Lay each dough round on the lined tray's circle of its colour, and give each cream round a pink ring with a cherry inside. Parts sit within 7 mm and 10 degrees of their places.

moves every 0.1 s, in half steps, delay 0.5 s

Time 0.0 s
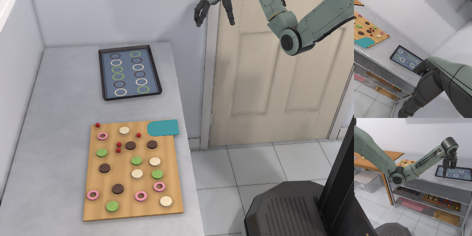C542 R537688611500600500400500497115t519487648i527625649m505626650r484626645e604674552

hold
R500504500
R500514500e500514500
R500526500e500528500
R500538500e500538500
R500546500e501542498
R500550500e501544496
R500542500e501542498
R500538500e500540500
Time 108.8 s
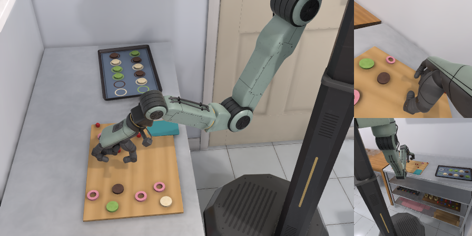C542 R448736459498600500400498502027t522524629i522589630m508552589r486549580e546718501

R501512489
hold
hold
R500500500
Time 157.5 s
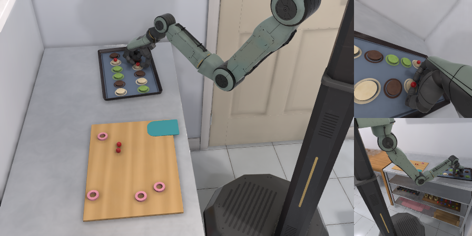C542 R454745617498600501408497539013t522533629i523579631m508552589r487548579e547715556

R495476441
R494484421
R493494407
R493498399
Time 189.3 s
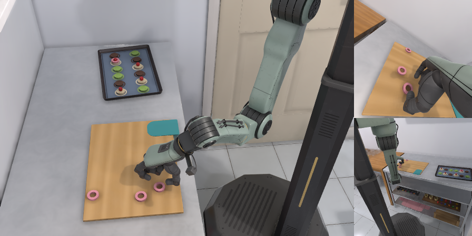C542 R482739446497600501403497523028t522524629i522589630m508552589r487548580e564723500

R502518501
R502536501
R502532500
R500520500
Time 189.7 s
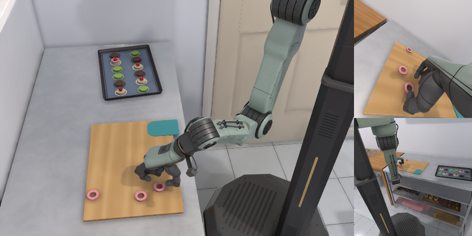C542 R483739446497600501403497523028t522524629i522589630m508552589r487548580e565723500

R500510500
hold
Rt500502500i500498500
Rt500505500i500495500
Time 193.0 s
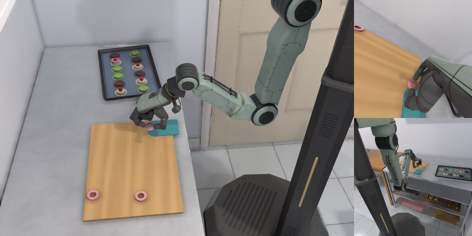C542 R472736512498600500403498523016t522531628i523580630m508552585r487549575e574727522

R483500605
R483500605
R481500606
R484500607
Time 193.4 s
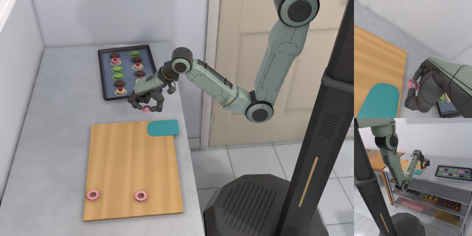C542 R468736535498600500403498523016t522531628i523580630m508552585r487549575e571727525

R484500607
R483500605
R483500605
R483498605
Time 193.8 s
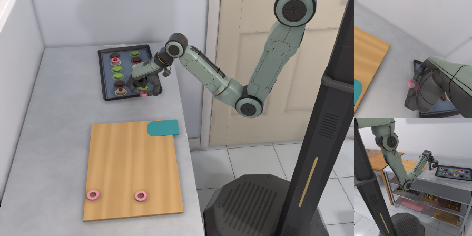C542 R464736559498600499403498523016t522531628i523580630m508552585r487549575e563725532

R483498605
R485500603
R486502592
R487504578502502501500
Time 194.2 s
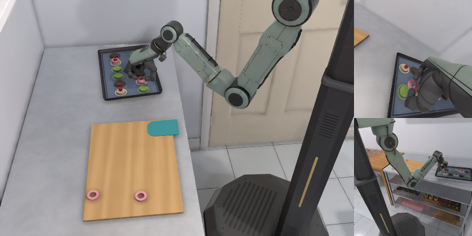C542 R460736583498600499403498523016t522531628i523580630m508552585r487549575e555722542

R489508561
R492510543
R496512524
R499510511
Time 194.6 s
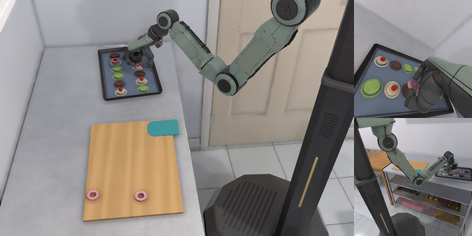C542 R456736606498600499403498523016t522531628i523580630m508552585r487549575e548716555

R499506502
hold
hold
R500500500
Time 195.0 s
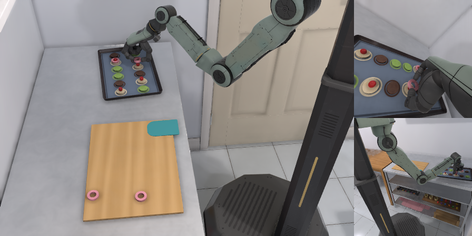C542 R454738617497600500403498524016t522531628i523580630m508552585r487549575e545713560

hold
R500506500
R501514498
R501520498
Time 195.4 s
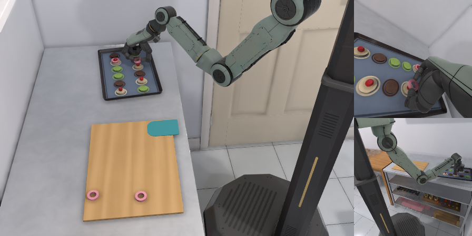C542 R454739617497600500403497524016t522531628i523580630m508552585r487549575e546713560

R500520500
R500518500
R500516500
R500510500i500499500
Rt500499500i500501500
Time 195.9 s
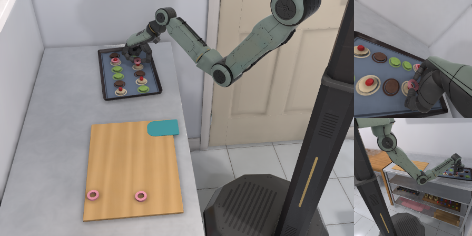C542 R454741617497600500403497524016t522531628i523580630m508552585r487549575e546713560

hold
Rt500498500i500501500
Ri500501500
Rt500496500i500503500
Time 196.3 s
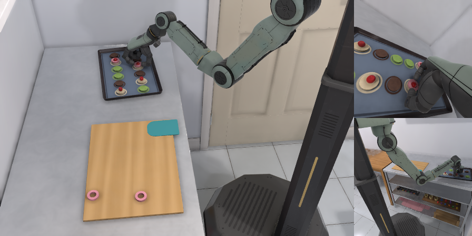C542 R454745617497600500403497524016t522531628i523580630m508552585r487549575e547714559

Rt500495500i499507500m500500501r500500501
Rt500497500i499505500m500500503r500499503
Rm500500504r500499503
Rt500501500r500499503
R500496500
R500490500r500500501
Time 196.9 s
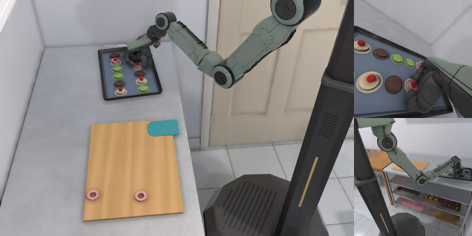C542 R454745617497600500403497524022t522527628i523583630m508552585r487549575e547714559

R500480498
R500474494t500498501i500502500
R501470481
R501470465t500499500
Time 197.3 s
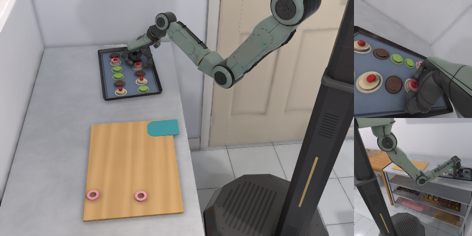C542 R454745617497600500403497524025t522525628i522587630m508552589r487548579e547714559

R504476443
R506484424500500498500
R506492410
R507498399
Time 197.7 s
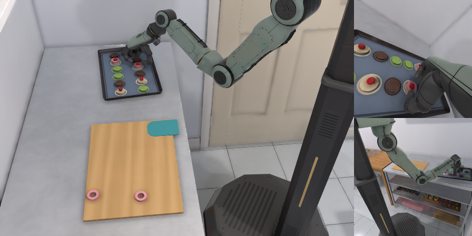C542 R454740616497600501403497524026t522525629i522588631m508552589r487548580e546714559

R508500395
R506500395
R507500397
R507502397
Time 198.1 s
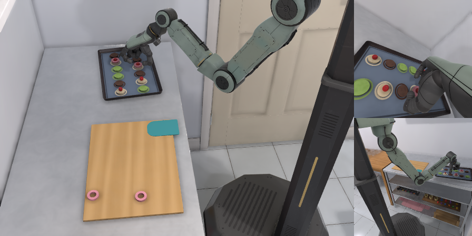C542 R455736602497600501403497524027t522524629i522589631m508552589r487548580e549718550

R507502397
R508500395
R506500395
R507500397
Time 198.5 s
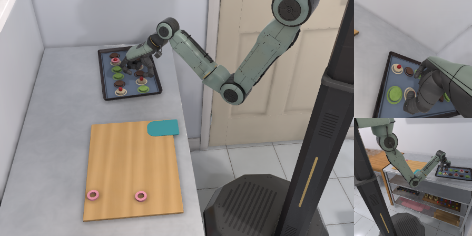C542 R457735578497600501403497524027t522524629i522589631m508552589r487548580e556722539

R507500397
R507500397
R509502397
R507500397
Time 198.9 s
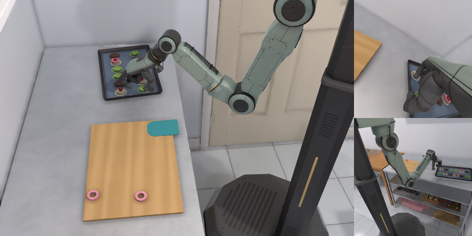C542 R459735555498600501403497524027t522524629i522589631m508552589r487548580e561725530

R506500395
R506500395
R507500397
R507500397
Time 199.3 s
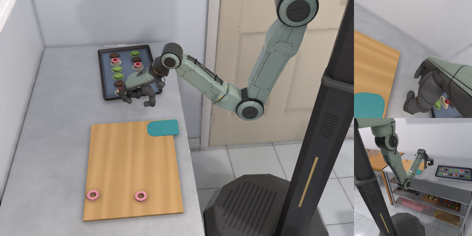C542 R461736532498600501403497524027t522524629i522589631m508552589r487548580e565726524

R507500397
R507500397
R507500397
R506498395
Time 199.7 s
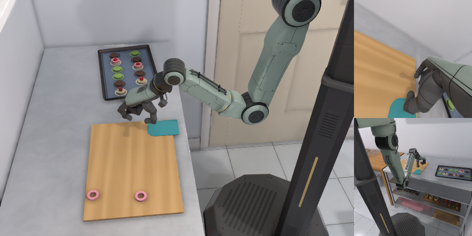C542 R463736508498600501403497524027t522524629i522589631m508552589r487548580e565726519

R509500397
R509500397
R507500397
R507500397
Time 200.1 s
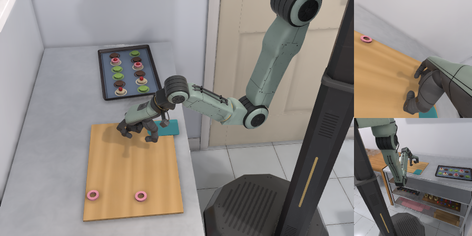C542 R465736485498600501403497524027t522524629i522589631m508552589r487548580e562725512

R506502410
R505504422
R504508441
R504510458
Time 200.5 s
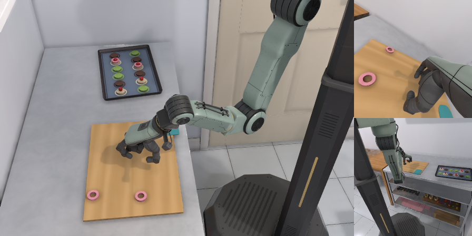C542 R467736461498600501403498524027t522524629i522589631m508552589r487548580e557722501

R502512477
R499512490
R499506496
hold
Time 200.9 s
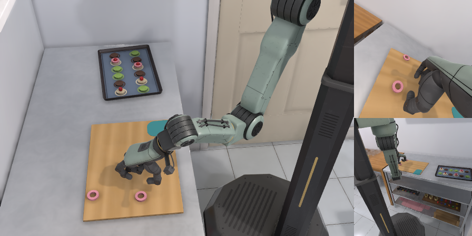C542 R468736442498600501403498524027t522524629i522589631m508552589r487548580e554718492

hold
hold
R500520502
R500538502
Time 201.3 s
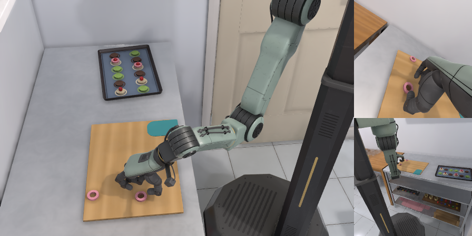C542 R469739437498600501403498524027t522524629i522589631m508552589r487548580e554717491

R500534500
R502522500
hold
R502504501500498500500
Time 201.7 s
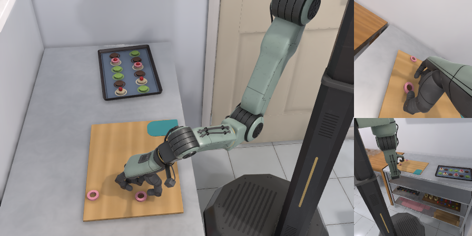C542 R469741437498600500403498524027t522524629i522589631m508552589r487548580e555718491

R500504500t500502500i500498500
Rt500505500i500495500
hold
Ri500495500
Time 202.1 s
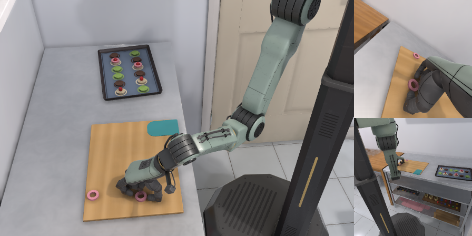C542 R469746437498600500403498524027t522524628i522589630m508552589r487548580e556719492

Rt500502501i500496501
Rt500502501i500496501
Rt500502500i500496500
Rt500499500i500499500
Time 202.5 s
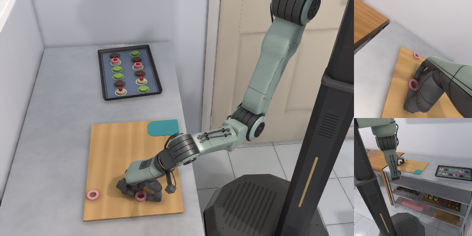C542 R469746437497600500403497523022t522528628i522585630m508552589r487548580e556719493

Rm500500499r500500498
R500498502t500501500i500499500m500500497r500501497
R500492502
R500484500m500500498r500500498
R501474504t500501499i500498499m500500498
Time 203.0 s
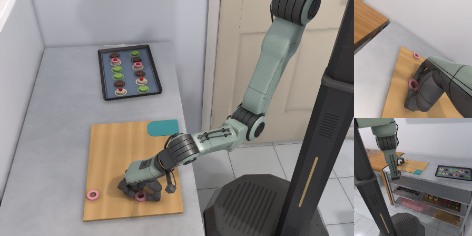C542 R469746437497600500403498523018t522529629i523581630m508552589r487548580e556719493

R500468516r500500499
R498466532
R497472552i500498500
R498480573
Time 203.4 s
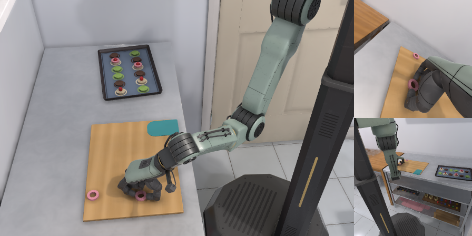C542 R469744437498600500403498523018t522530629i523581631m508552586r487549577e556719492

R496488590502502500500
R494496598
R495500602
R495500602
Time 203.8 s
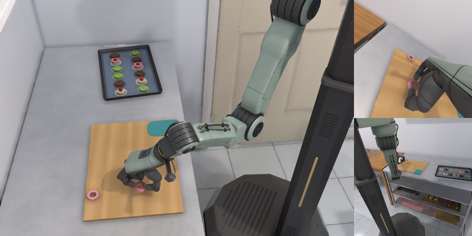C542 R468737444498600500403498523017t522530628i523581630m508552585r487549576e556719495

R495500602
R495500602500502500500
R495500602
R494500600
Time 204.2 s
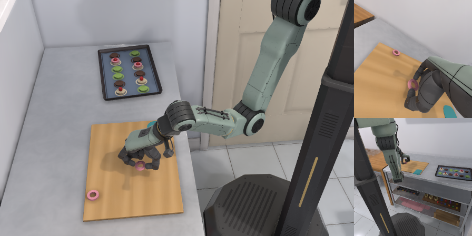C542 R467735462498600501403498524017t522530628i523580631m508552585r487549576e558722502

R494500600
R495500602
R495500602
R495500602
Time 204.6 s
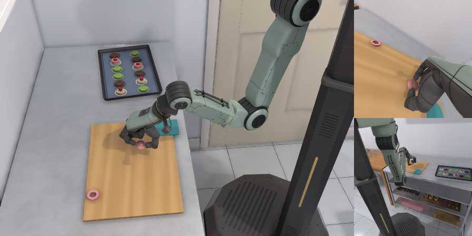C542 R466735488498600500403498524017t522530628i523580631m508552585r487549576e564725514

R494500600
R494500600
R495500602
R495500602502502500500
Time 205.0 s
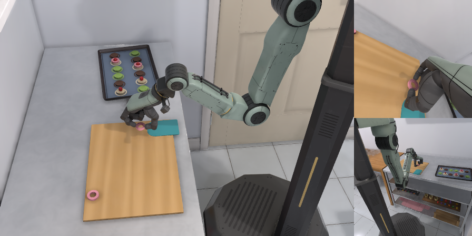C542 R464735511498600500403498524017t522530628i523580631m508552585r487549576e567726520

R495500602
R495500602
R494500600
R494500600500502502500
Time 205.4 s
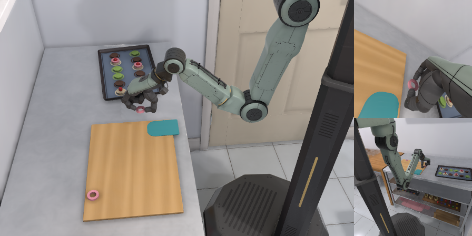C542 R463735534498600500403498524017t522530628i523580631m508552585r487549576e566726525

R495500602
R496500600
R496500590
R494504576
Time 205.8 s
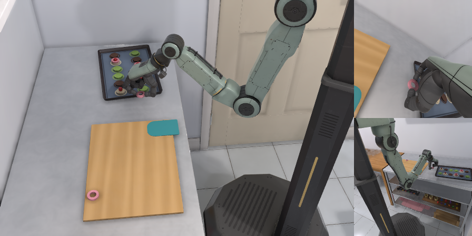C542 R462736557498600500403498525017t522530628i523580631m508552585r487549576e562725531

R496508559502502500500
R498510542
R500512525
R499510513
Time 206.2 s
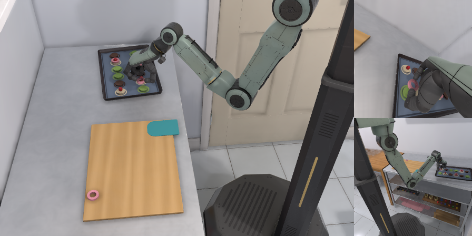C542 R460736579498600500403498525017t522530628i523580631m508552585r487549576e557723540

hold
hold
hold
R502508500
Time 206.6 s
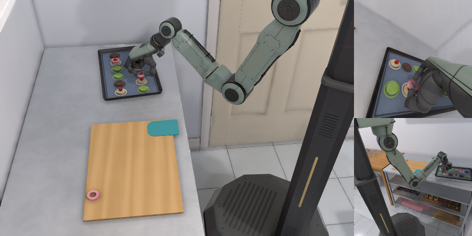C542 R460738590498600500403498526017t522530628i523580631m508552585r487549576e555721544

R501516498
R501520498
R502522500
R500520500
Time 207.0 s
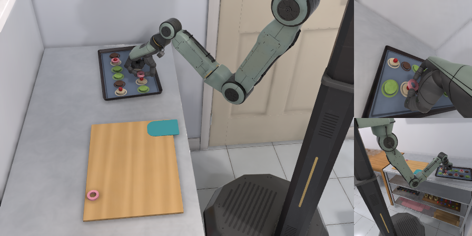C542 R460739590498600501404498526017t522530628i523580631m508552585r487549576e555721544

R500516500t500501500
hold
R500502500t500499500i500501500
hold
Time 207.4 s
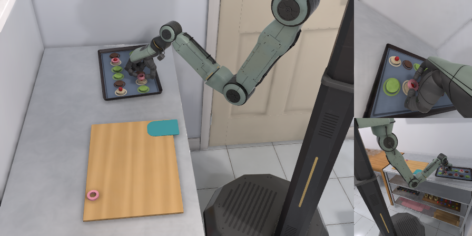C542 R460743590498600501404498526017t522530628i523580631m508552585r487549576e557722543

Rt500498500i500501500
Rt500498500i500502500
Rt500497500i500503500
Rt500496500i499504500m500500501
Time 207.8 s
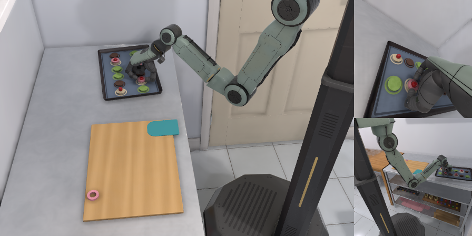C542 R460745590498600501404498526018t522530628i523581631m508552585r487549576e557722542

Rt500498500i499504500m500500503r500500502
Rm500500504r500499503
hold
R500496500r500500502
R500490500m499500501
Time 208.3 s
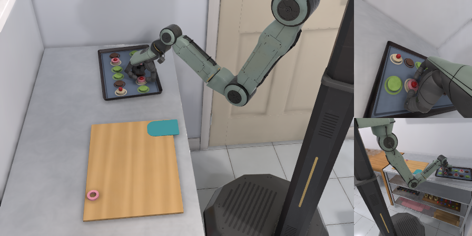C542 R460745590498600501404498526022t522527628i523583631m508552585r487549576e557722542

R500482498
R499476494t500499501i500502500
R498470482
R494470467t500499500
